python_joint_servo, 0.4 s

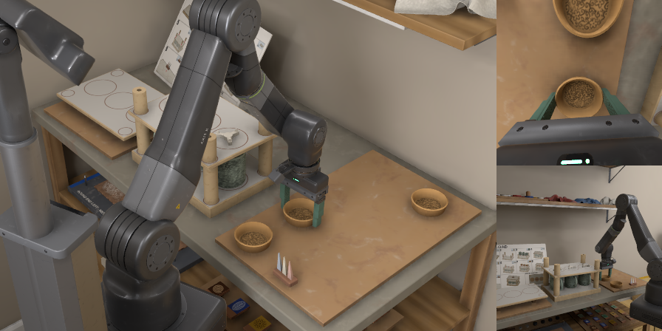R joints 10 43 97 1 39 4, 492 -139 30, 0 1 -100, 25 97 1, 84. Torso joints 498. Base. Camera -771 -671 1142, 72 38 -58, 47 -88 1
arm.servo_j([0.171, 0.758, 1.699, 0.009, 0.684, 0.074])
arm.gripper.move(0.084)
torso.move(0.498)
base.move(0.000, 0.000, 0.000)

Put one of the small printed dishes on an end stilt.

arm.servo_j([0.164, 0.669, 1.683, 0.009, 0.790, 0.083])
arm.gripper.move(0.075)
